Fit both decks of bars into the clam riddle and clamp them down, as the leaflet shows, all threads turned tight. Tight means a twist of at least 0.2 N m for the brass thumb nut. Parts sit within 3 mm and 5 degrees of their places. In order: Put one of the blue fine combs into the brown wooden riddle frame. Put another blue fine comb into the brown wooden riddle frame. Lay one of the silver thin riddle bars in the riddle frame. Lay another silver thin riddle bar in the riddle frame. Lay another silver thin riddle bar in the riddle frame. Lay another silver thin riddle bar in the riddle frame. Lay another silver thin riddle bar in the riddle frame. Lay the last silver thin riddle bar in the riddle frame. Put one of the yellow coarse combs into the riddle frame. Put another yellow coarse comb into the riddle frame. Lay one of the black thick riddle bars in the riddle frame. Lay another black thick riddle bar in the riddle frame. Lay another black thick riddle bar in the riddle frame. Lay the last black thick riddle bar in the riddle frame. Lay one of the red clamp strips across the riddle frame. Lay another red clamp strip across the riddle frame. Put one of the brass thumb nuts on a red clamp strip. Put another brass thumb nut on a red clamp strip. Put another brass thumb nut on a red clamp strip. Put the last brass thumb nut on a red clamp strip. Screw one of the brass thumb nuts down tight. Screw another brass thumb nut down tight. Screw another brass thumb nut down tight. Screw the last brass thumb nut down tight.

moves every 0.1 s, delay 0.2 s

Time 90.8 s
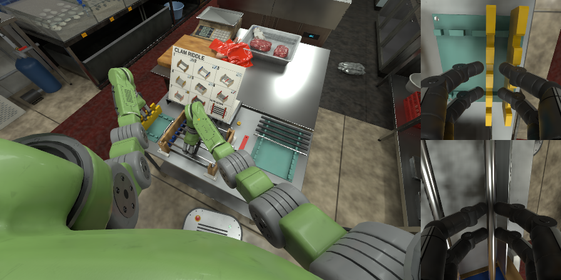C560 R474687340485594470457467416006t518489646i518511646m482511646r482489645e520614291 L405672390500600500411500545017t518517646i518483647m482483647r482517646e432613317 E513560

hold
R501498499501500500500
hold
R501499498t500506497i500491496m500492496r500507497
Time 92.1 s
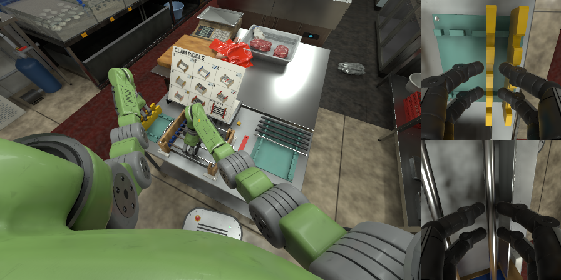C560 R474688340485595472457468416013t518486646i518514646m482515646r482486646e520615291 L405672390500600500411500545017t518517646i518483647m482483647r482517646e432613317 E513560

R518477504502500499500r500498500
R534474503505499497500r500498501
R545474502507499496500r500499501
R549474502507500496500m500501500
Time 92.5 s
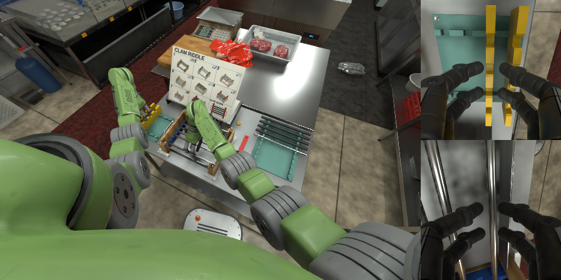C560 R477682342486595473456469415017t518484646i518516646m482516646r482484646e522616290 L405672390500600500411500545017t518517646i518483647m482483647r482517646e432613317 E513560

R550475502506500496500
R550477502506500496500
R551481503507500495500
R553487503507499495500
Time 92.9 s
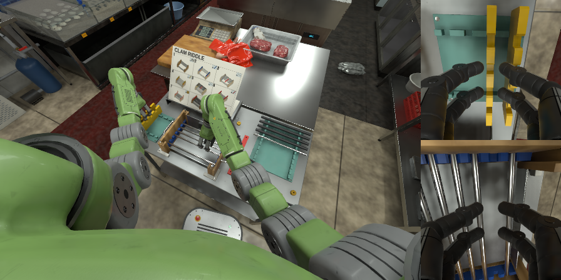C560 R497671344490598484455481413017t518484646i518517646m482517646r482483647e531620282 L404671390500600500411500545017t518517646i518483647m482483647r482517646e432613317 E513560

R555493503508499495500
R556499503508500494500
R556504503508500494500
R555508503508500495500
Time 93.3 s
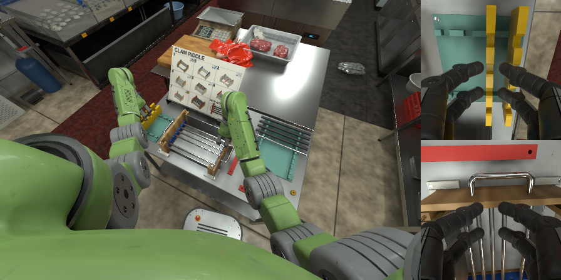C560 R520665345496600495455494411017t518484646i518517646m482517646r482483647e540622275 L404672390500600500411500545017t518517646i518483647m482483647r482517646e432613317 E513560

R554511503508500495500
R553512503508500495500
R554513503508500495500
R554513503509500495500
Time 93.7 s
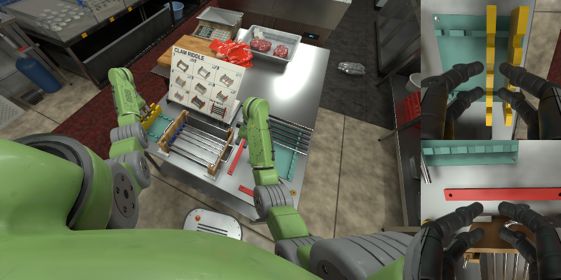C560 R546669348503600509455509411017t518484646i518517646m482517646r482483647e549628267 L404671390500600500411500545017t518517646i518483647m482483647r482517646e431613317 E513560

R553513502509500495500
R553514502509500495500
R553514503508500495500
R553513503508500495500
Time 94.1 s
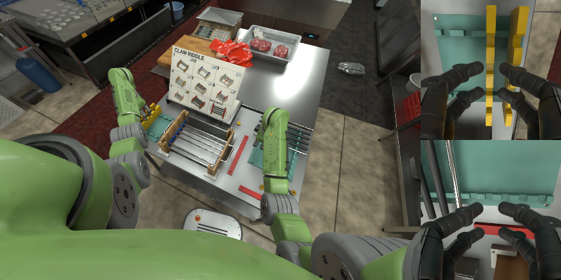C560 R566674350509598519456521413017t518484646i518517646m482517646r482483647e553632263 L404672390500600500411500545017t518517646i518483647m482483647r482517646e431613317 E513560

R548511503508500496500
R537509501507500497500t500499501
R524506500505500497500
R511502500
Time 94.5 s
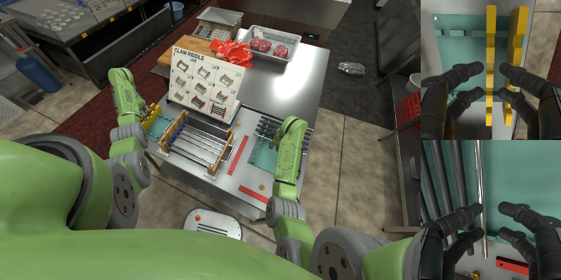C560 R588680352515594530457533416017t518484646i518517646m482517646r482483647e557635260 L404672390500600500411500545017t518517646i518483647m482483647r482517646e431613317 E513560

hold
hold
hold
R502509501
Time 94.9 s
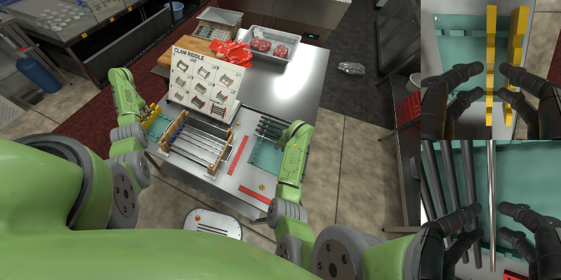C560 R594681352517593534458538417018t518483647i518517646m482517646r482483647e558636259 L404671390500600501411500545017t518517646i518483647m482483647r482517646e431613317 E513560

R503518504500501500500
R504520506
R504518505
R503510503
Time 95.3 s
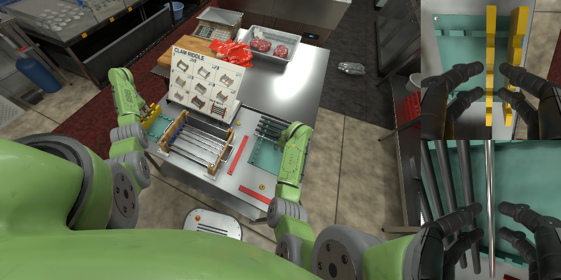C560 R595687354517593533458538417018t518483647i518517646m482517646r482483647e559636261 L404671390500600501411500545017t518517646i518483647m482483647r482517646e431613317 E513560

R501503500
hold
hold
Rt500504500i500498501m500498501r500503500
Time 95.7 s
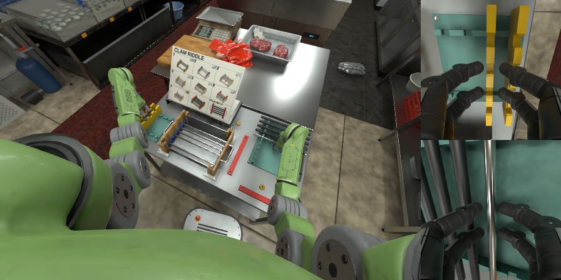C560 R596691355517593533458538418018t518483647i518517646m482517646r482483647e559636261 L404672390500600500411500545017t518517646i518483647m482483647r482517646e431613317 E513560

Rt500506500i500496501m500496501r500505500
Ri500495500m500495500r500505500
Rt500503499i500496499m500496499r500504499
Rt500507497i500491496m500491496r500509496
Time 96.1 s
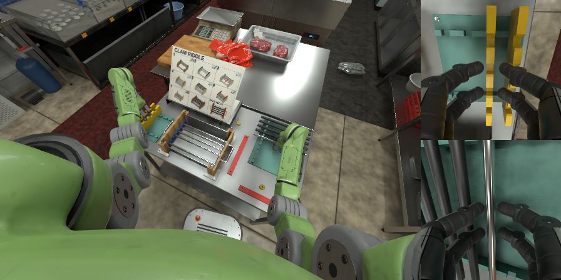C560 R596690355517593534458538418013t518486647i518515647m482516647r482485647e559636261 L404671390500600500411500545017t518517646i518483647m482483647r482517646e431613317 E513560

Ri500491496m500491496r500509496
hold
Rt500508497i500490496m500490496r500510496
Rt500508496i500489495m500489495r500511495
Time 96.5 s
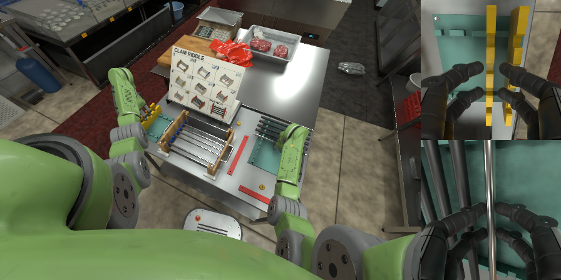C560 R596691355517593533458538418008t518489646i518512646m482512646r482489646e559636261 L404671390500600500411500545017t518517646i518483647m482483647r482517646e431613317 E513560

R500497499
R498486499m500489496
R492474498499500501500t500509496i500487495m500487495r500513495
R478468497498500501500t500511496i500485494m500485494r500515494
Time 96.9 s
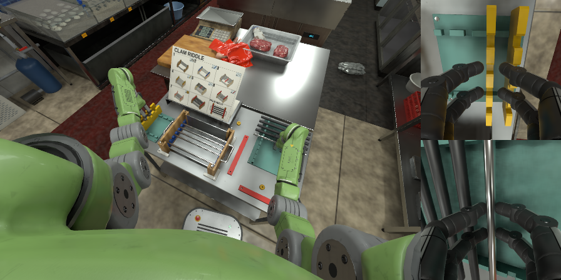C560 R596690355517593534458538418007t518489646i518512646m482512646r482489646e559636261 L404671390500600500411500545017t518517646i518483647m482483647r482517646e431613317 E513560

R464467496497500502500t500511495i500484493m500484493r500515493
R458466496496500502500
R456466497496500502500t500510496i500486494m500486494r500514494
R455468497496500502500t500509496m500487494r500513494
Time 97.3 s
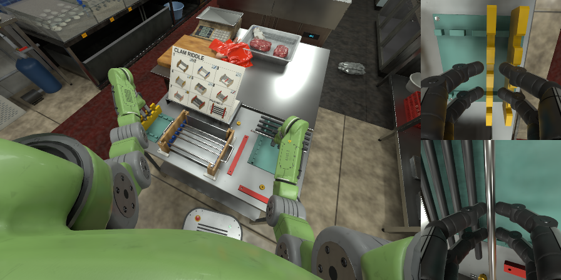C560 R584676354516594531457535417006t518489646i518512646m482512646r482489646e556634262 L404671390500600500411500545017t518517646i518483647m482483647r482517646e431613317 E513560

R454471496495499503500i500487495m500487495
R451477496495499503500m500488495r500512495
R448484496495500503500
R447492495495500503500t500508496i500488495
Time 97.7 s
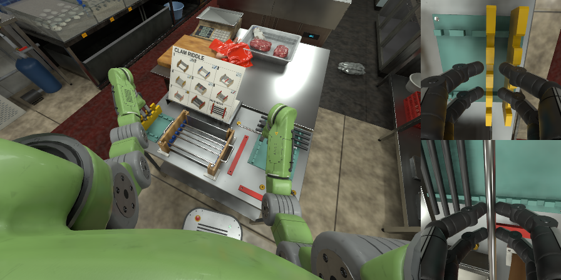C560 R567664353514596526457530415007t518489646i518512646m482512646r482489646e553631264 L404672390500600500411500545017t518517646i518483647m482483647r482517646e431613317 E513560

R446498496495500503500r500511495
R445503495495500503500m500489495
R446504495495500503500
R446504495496500503500t500510496i500486494m500487494r500513494
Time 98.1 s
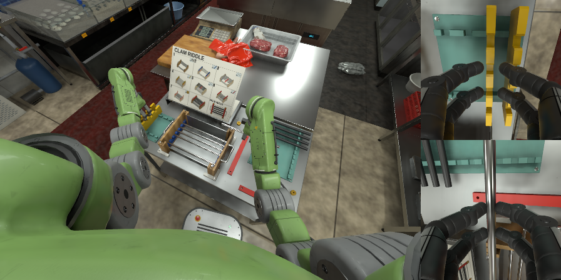C560 R544660351510598520456522413007t518489646i518512646m482512646r482489646e546627267 L404671390500600500411500545017t518517646i518483647m482483647r482517646e431613317 E513560

R446504495496499503500m500486494r500514494
R447504495495499503500
R447504495495500503500i500485494
R446503495496500504500i500486494
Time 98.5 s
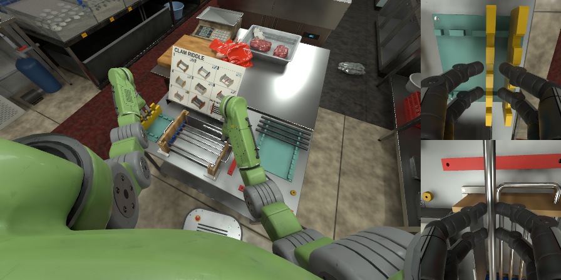C560 R520663350507599513455515412007t518489646i518512646m482512646r482489646e538625271 L404672390500600500411499545017t518517646i518483647m482483647r482517646e432613317 E513560

R446503496496500504500
R447504496496500503500t500509496i500487495m500487495r500513494
R449504495496500503500
R458502496497500503500
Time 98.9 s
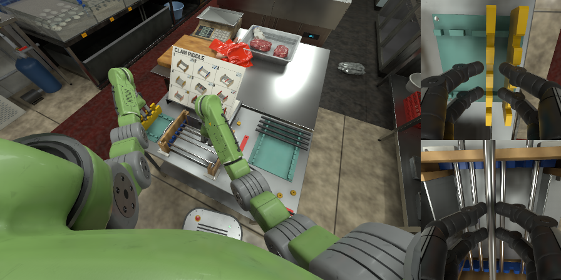C560 R497665348504600505455506411007t518489646i518512646m482512646r482489646e528622277 L404672390500600501411499545017t518517646i518483647m482483647r482517646e432613317 E513560

R470501497498500503500m500488495r500512495
R485500497i500488495
R497499498
hold
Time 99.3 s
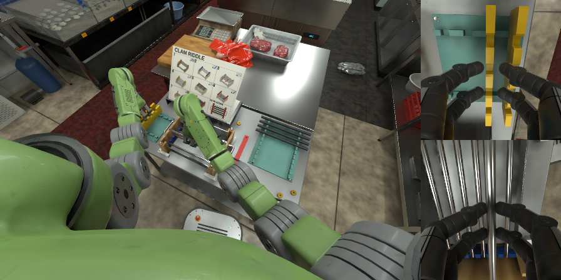C560 R477667346501600500454500411007t518489646i518512646m482512646r482489646e519617282 L405672390500600500411500545017t518517646i518483647m482483647r482517646e432613317 E513560

hold
hold
hold
R500506499
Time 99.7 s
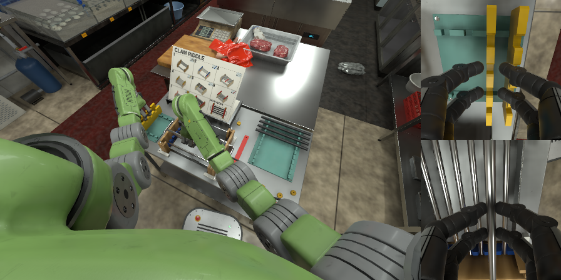C560 R477667346500600500454500411007t518489646i518512646m482512646r482489646e519617282 L405671390500600501411499545017t518517646i518483647m482483647r482517646e432613317 E513560

R501512499
R501514499
R501513499
R501517498
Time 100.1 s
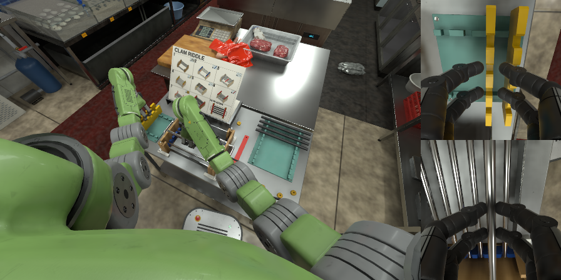C560 R477670346500600500454500411007t518489646i518512646m482512646r482489646e519618282 L405672390500600500411500545017t518517646i518483647m482483647r482517646e432613317 E513560

R501522498
R501526499m500489496
R500526499
R501521499
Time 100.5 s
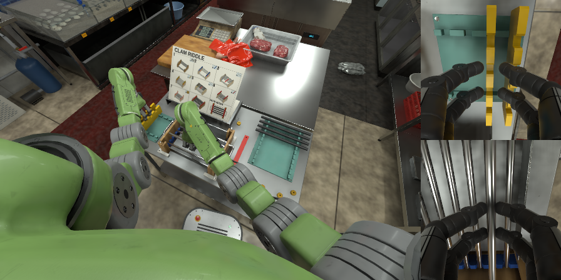C560 R477679346500600500454500411007t518489646i518512646m482512646r482489646e519621282 L404671390500600501411500545017t518517646i518483647m482483647r482517646e432613317 E513560

R501514499
R501507498
hold
hold
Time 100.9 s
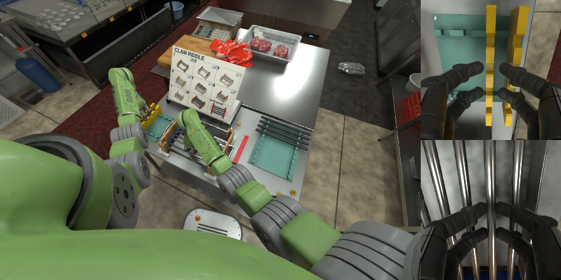C560 R477687346500600500454500411007t518489646i518512646m482512646r482489646e519622282 L405672390500600500411500545017t518517646i518483647m482483647r482517646e432613317 E513560

hold
R501499499t500506497i500491496m500491497r500509496
Rt500502499i500497499m500497499r500503499
Rt500499500i500501500m500501500r500499500
Rt500499500i500501500m500501500r500499500
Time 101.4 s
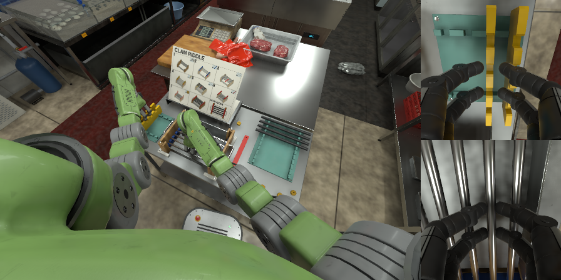C560 R477688346500600500455500411007t518489646i518512646m482512646r482489646e520622281 L405672390500600500411500545017t518517646i518483647m482483647r482517646e432613317 E513560

Rt500498500i500502500m500502500r500498500
Rt500498500i500503500m500502500r500498500
Rt500498500i500503500m500503500r500497500
Ri500503500m500503500r500497500
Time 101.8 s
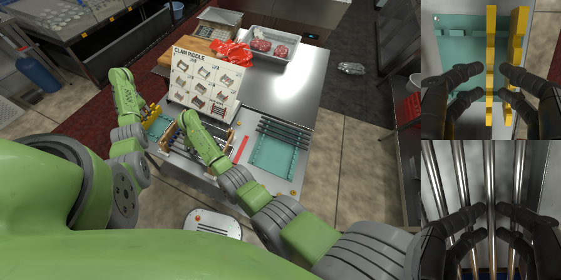C560 R477688346500600500454500411011t518487646i518513646m482514646r482488646e520622281 L405672390500600500411500545017t518517646i518483647m482483647r482517646e432613317 E513560

R501498499i500503500m500503500r500497500 L501500499
R503489499i500504500m500503500r500497500 L501508498
R509479499501500499500r500497500 L501516498
R525474501502500499500t500499500i500500501m500500501r500499501 L501518498500500500500
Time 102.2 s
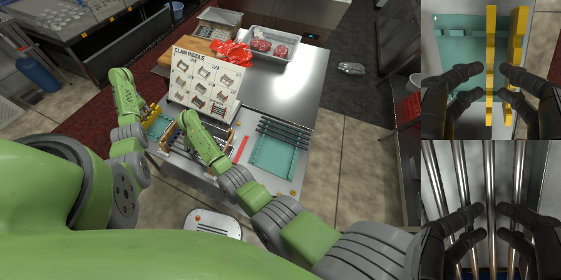C560 R477688346500600500454500411014t518485646i518515646m482516646r482486646e520622281 L405672390500600500411500545017t518517646i518483647m482483647r482517646e432613317 E513560

R541475503503500498500r500499501 L501515498
R549475504504500498500t500498500 L501508498
R551475504504500498500 L501502498
R552476504503500497500
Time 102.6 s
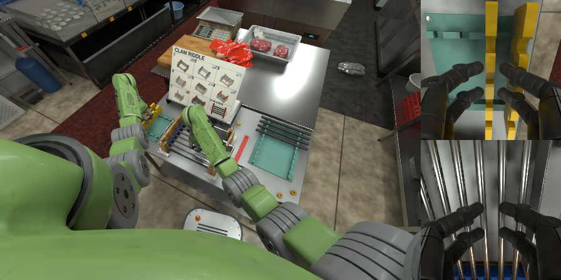C560 R487678347501600503455504411017t518484646i518518646m482517647r482483646e525624278 L405679390500600500411500545017t518517646i518483647m482483647r482517646e432614317 E513560

R551478504503500497500
R553483505504500497500
R555489505504500497500
R556495505504500497500
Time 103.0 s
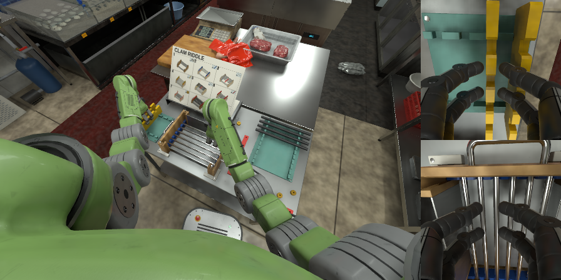C560 R508668350503599509455510411018t518483646i518517647m482517647r482483647e534626275 L404680390500600500411500545017t518517646i518483647m482483647r482517646e431614317 E513560

R556500505504500496500
R555506505504500496500
R555509505505500497500
R555511504505500497500
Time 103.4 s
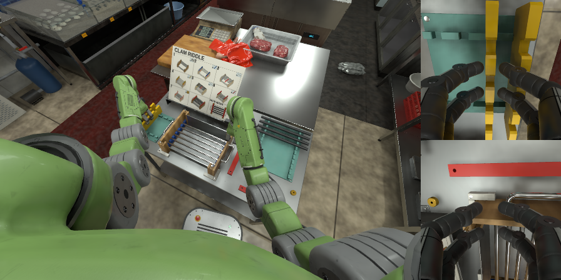C560 R532665353507599516456517412018t518483646i518517647m482517647r482483647e542628271 L404680390500600500411500545017t518517646i518483647m482483647r482517646e431614317 E513560

R554512504504500497500
R553513504504501497500
R554513504505501497500 L501499499
R554513504505500497500
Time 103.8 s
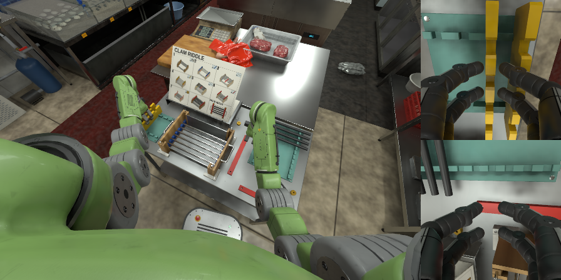C560 R555670355511597522457524413018t518483646i518517647m482517647r482483647e550631268 L404680390500600500411500545017t518517646i518483647m482483647r482517646e431614317 E513560

R553513504505500498500
R553513505505500498500
R552513504505500497500
R543510503505500497500
